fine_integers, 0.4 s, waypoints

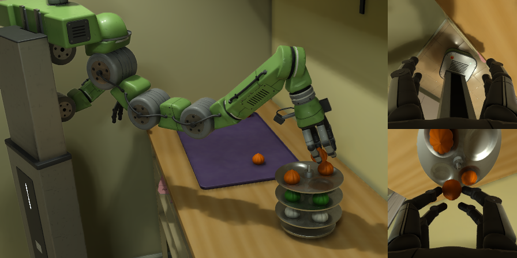R 350 -775 1083, 23 -29 -93, 80 60 1, 35, tips 18 -26 147, 18 25 147, -18 19 145, -18 -19 145. L 344 192 901, 0 0 -100, 31 -95 0, 126, tips 18 74 147, 18 -74 147, -18 -74 147, -18 74 147. Base. Camera -632 -1531 1663, 55 74 -38, 78 -62 -6
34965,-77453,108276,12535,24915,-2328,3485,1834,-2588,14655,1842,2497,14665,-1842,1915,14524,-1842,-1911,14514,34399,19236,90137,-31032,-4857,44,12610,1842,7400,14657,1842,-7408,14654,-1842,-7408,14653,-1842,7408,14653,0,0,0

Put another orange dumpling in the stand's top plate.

33229,-79650,106676,12589,24870,-2448,1981,1833,-2371,14590,1842,1989,14560,-1842,1904,14529,-1842,-1900,14519,34413,19302,90110,-31023,-4806,85,12610,1842,7401,14657,1842,-7408,14653,-1842,-7409,14653,-1842,7408,14653,21,-23,3
